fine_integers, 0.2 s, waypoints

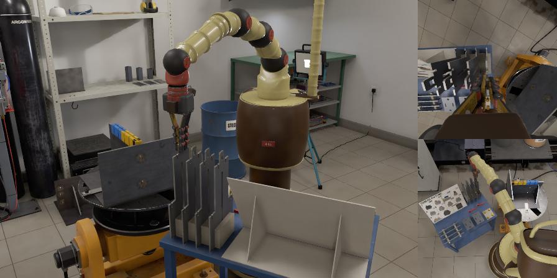R 803 -246 977, -1 0 -100, -23 -97 0, 5. Base. Camera 1953 131 1439, -91 -22 -34, -23 97 -1
80306,-24602,97728,31193,-3710,-234,462,0,0,0

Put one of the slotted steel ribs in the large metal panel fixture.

80248,-24649,99048,31181,-3709,-117,0,-6,-22,-2
